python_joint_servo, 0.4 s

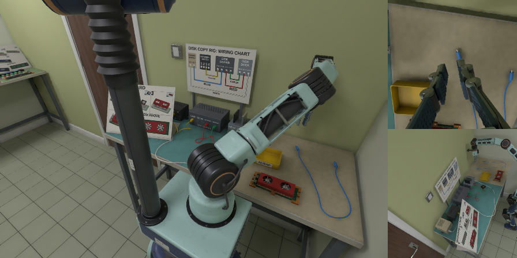R joints 34 62 50 49 -42 82 -22, 672 -168 1012, 2 1 -100, 40 -91 0, 20. Torso joints 381. Base. Camera -300 -156 1527, 70 45 -56, 53 -85 -2
arm.servo_j([0.587, 1.074, 0.872, 0.858, -0.738, 1.439, -0.381])
arm.gripper.move(0.020)
torso.move(0.381)
base.move(0.000, 0.000, 0.000)

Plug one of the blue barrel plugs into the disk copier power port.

arm.servo_j([0.586, 1.146, 0.833, 0.865, -0.757, 1.362, -0.410])
